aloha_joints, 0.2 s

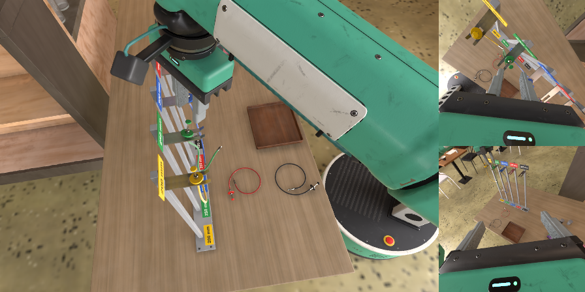R joints 83 31 -34 100 -79 84 -5, 572 -74 668, 21 83 -52, 97 -25 -1, 110. L joints 131 65 -117 83 -82 96 88, 604 545 508, 14 10 -99, 95 -30 11, 31. Torso joints 734. Camera 415 732 829, 30 -39 -87, -87 -49 -8
[2.291, 1.128, -2.050, 1.448, -1.437, 1.671, 1.528, 0.28, 1.443, 0.546, -0.599, 1.748, -1.387, 1.465, -0.090, 1.00, 0.734]

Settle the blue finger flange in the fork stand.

[2.315, 1.156, -2.045, 1.571, -1.534, 1.622, 1.506, 0.28, 1.443, 0.546, -0.599, 1.747, -1.387, 1.465, -0.091, 1.00, 0.734]
